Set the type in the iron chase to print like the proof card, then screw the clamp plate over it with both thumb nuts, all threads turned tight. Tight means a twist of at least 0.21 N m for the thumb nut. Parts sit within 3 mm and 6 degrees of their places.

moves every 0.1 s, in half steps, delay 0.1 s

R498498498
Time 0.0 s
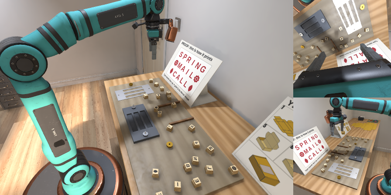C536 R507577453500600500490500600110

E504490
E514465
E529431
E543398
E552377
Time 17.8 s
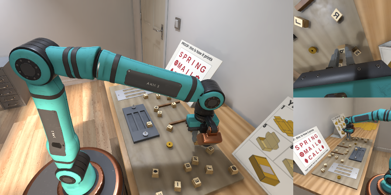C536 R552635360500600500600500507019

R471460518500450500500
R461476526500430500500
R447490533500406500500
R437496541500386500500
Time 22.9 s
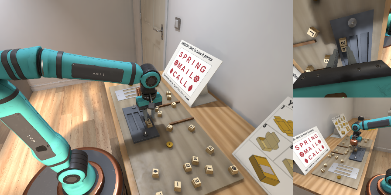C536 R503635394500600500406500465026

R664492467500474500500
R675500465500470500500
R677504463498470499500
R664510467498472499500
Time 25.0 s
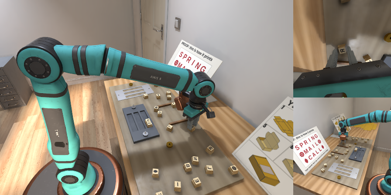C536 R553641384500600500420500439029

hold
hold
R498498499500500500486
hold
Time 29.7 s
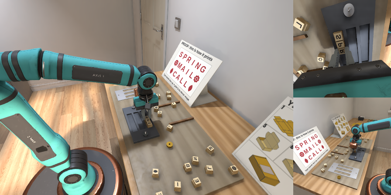C536 R498641399500600500406500467020

hold
R498496499
R498488499
R497478501
R500462506500502500500
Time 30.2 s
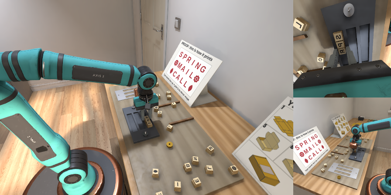C536 R498641399500600500406500467026

R502452518500506500503
R508454543500514500500
R513464574500524500500
R520478614500538500500
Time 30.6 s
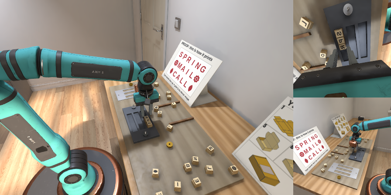C536 R499635401500600500405500469029

R527488645500548500500
R529494669500556500500
R531498686500560500500
R532498694502564498500
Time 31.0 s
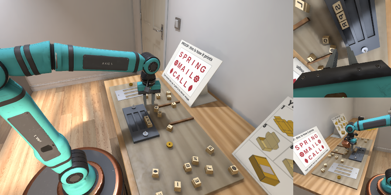C536 R502632420500600499400499490029

R533500697502564498500
R533500696502564500500
R534500695502564500500
R533504688502562500500
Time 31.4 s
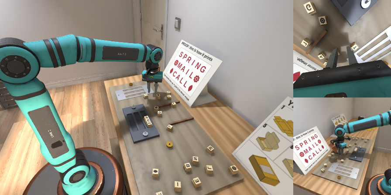C536 R507632449500600499403500523029

R531508675502558499500
R526510648502550499500
R521512618502540499500
R515510578502526499500
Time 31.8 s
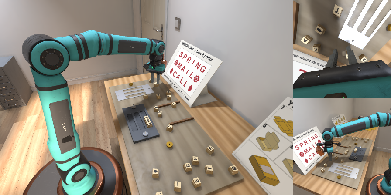C536 R512633476500600499415500552029

R507508546
R503504520503506500500
hold
hold
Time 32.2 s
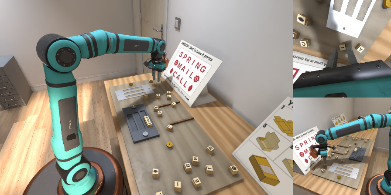C536 R514635487500600499421500561029

hold
R499506498
R498516497
R498526497
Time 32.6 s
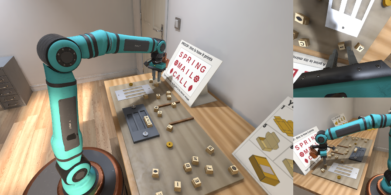C536 R514636487499600500421500562029

R498532497
R498530497
R499526498
hold
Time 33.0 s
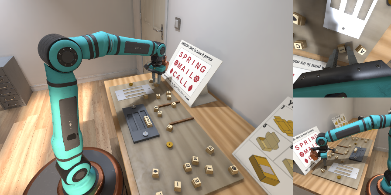C536 R514640487499600500421500562029

R499506498
hold
hold
R499498498500500500486
hold
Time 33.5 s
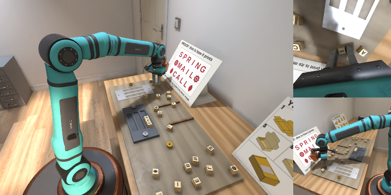C536 R514642487499600500421500562029

hold
hold
hold
R499498498502500499494
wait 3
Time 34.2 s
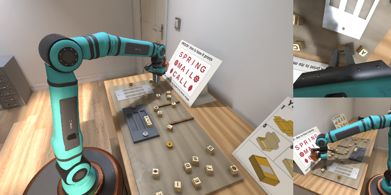C536 R514642487500600500421500562019

R498484497
R498470497
R498446494500502500500
R496430488500508500500
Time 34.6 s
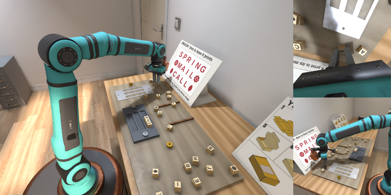C536 R514640487500600501421500562019

R491428469500524500500
R485438443500542500500
R477456404500570500500
R470476369500596500500
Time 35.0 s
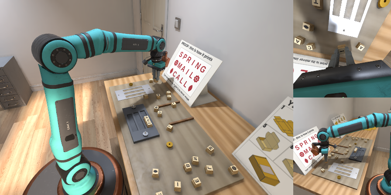C536 R513630482500600501430499571019

R464488339497616500500
R460494322498630499500
R457496316497636501500
R455498311498640499500
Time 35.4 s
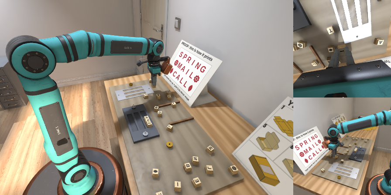C536 R508629459500600501482499598019

R455498311498642500500
R456502311498640500500
R458506316498636501500
R460512327498628501500
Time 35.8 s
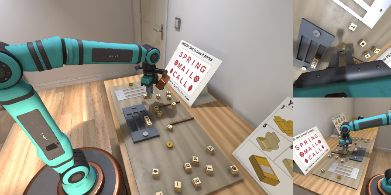C536 R502629431500600501553499585019

R466516351497610500500
R471518382497588500500
R481516421497558501500
R489514453497534501500
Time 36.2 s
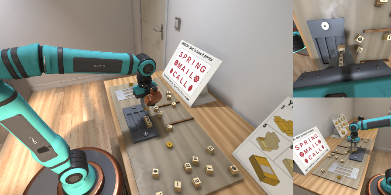C536 R497631409500600501590499543019

hold
hold
hold
hold
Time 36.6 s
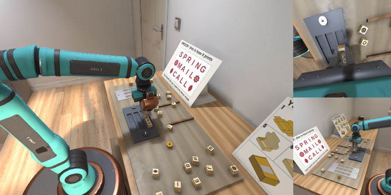C536 R496633405500600500594500533019

R498504499
R499512497
R499524497
R499530497
R499532497
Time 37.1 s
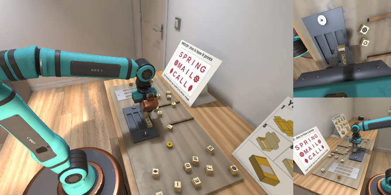C536 R496635405500600500594500533019

R499528497
R499522497
R501516498
R499510497
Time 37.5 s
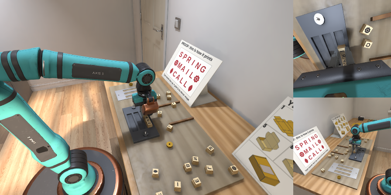C536 R496639404500600500594500533019

R498506499
hold
hold
hold
R498500499500502500514
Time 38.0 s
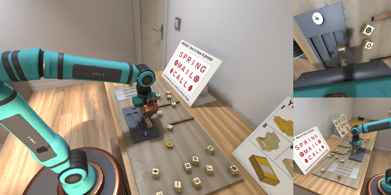C536 R496641404500600500594500533019

R498500499500502500507
hold
hold
R498492499
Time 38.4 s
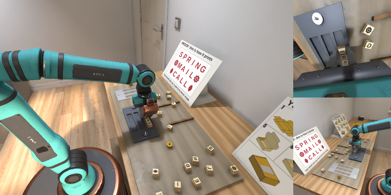C536 R496641404500600500595500533026

R498484499
R501470496
R506456489500502500500
R521452471500506500503
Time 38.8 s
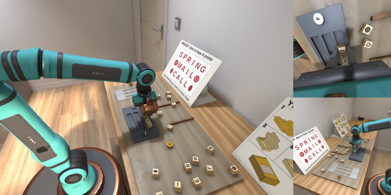C536 R496639404500600500595500533026

R542458447500512500500
R567472415500520500500
R591484384500526500500
R609492361500532500500
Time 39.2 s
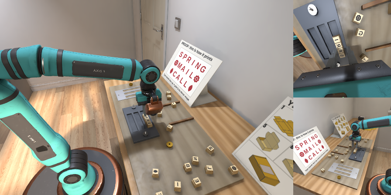C536 R503633396500600500596500526029

R619496347498534500500
R624498338498536498500
R626500336498536498500
R626502337498536498500
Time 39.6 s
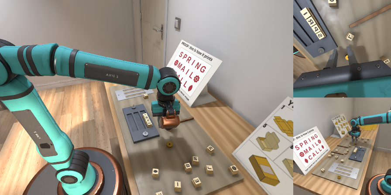C536 R521632374500600501600500509029

R623506340498536500500
R611510354498532500500
R593512378498528500500
R568512409498520498500
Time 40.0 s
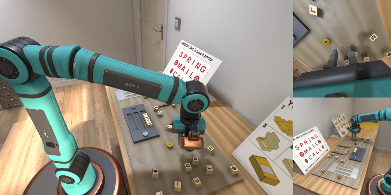C536 R539633351500600501600501491029

R542510443496514498500
R522506469
hold
hold
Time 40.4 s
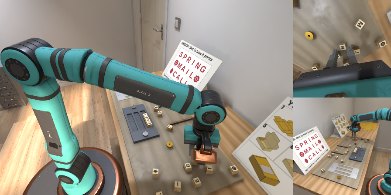C536 R546635341500600500599500484029

R500500500500500500500
hold
hold
hold
R498506500
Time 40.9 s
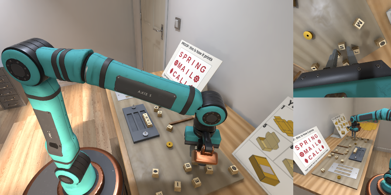C536 R547635341500600500599500484029

R498516500
R498526500
R498534502
R498530502
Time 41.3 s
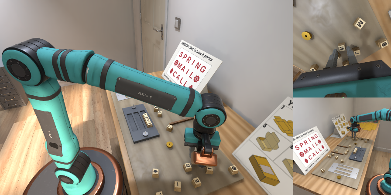C536 R547638341500600500599500484029

R498524502
R498514500
hold
hold
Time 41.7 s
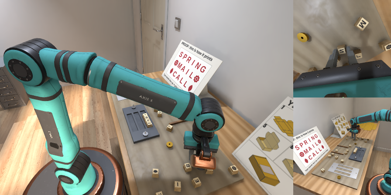C536 R547642341500600500599500484029

hold
R498498500500500500486
hold
hold
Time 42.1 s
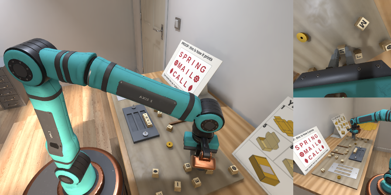C536 R547642341500600500599500484019

hold
R498498502500500500494
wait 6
R496484503
R496470503
R495446505
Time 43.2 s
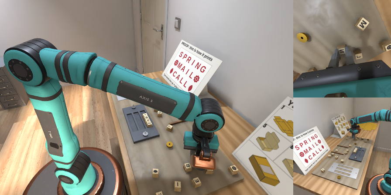C536 R547642341500600500599500484019

R491430510500498498500
R480428526500494498500
R463438547500490500500
R438460581500484500500
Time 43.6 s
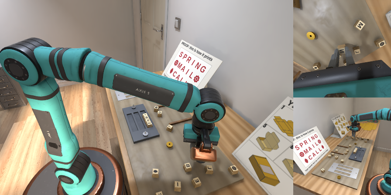C536 R545632343500600500599500485019

R417476609500478500500
R398490634500472500500
R388494647500470500500
R381498653502468500500
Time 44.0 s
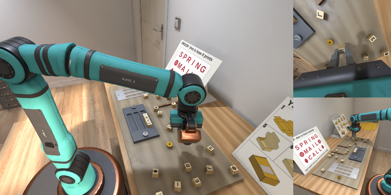C536 R533628359500600499600499496019

R379498656502468502500
R376500657502466502500
R378502658502466502500
R381506652502468500500
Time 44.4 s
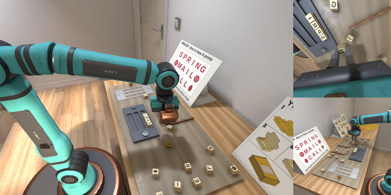C536 R516628382500600499599500513019

R389510645502470500500
R405516622502474500500
R423518597502478500500
R449518565
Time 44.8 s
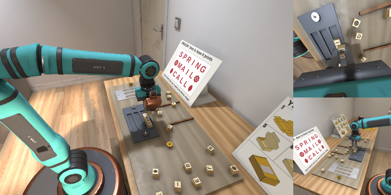C536 R499630404501600499596500528019

R469514539
R484508518502496501500
hold
hold
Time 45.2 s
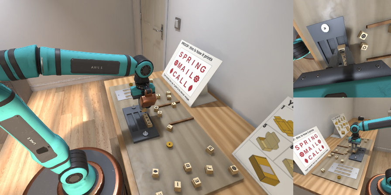C536 R494633410500600500595500533019

hold
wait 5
R499506497
R499514496
R499524496
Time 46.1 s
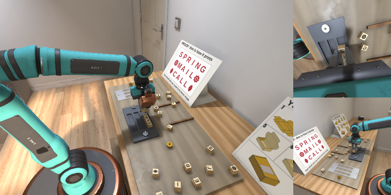C536 R494633410500600500594500533019

R501530498
R498530499
R498528499
R499522497
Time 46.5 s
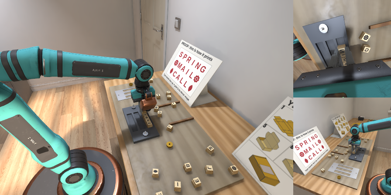C536 R495638410500600500594500533019

R499516497
R499510497
R499506497
hold
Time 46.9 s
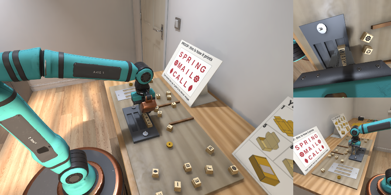C536 R495640409500600500594500533019

hold
R498500499500500500514
R498500499500500500507
R498498499
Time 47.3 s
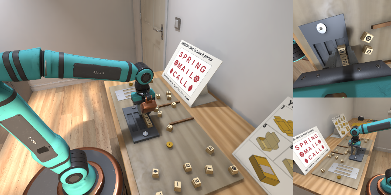C536 R495641409500600500594500533033

R498488499
R500478500
R504462499500490500500
R515452501500476500503
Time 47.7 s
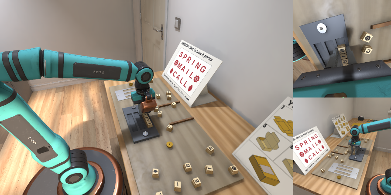C536 R495639409500600500594500533026

R535454502500444500500
R557466503500412500500
R573484503500386500500
R582498504500372500500
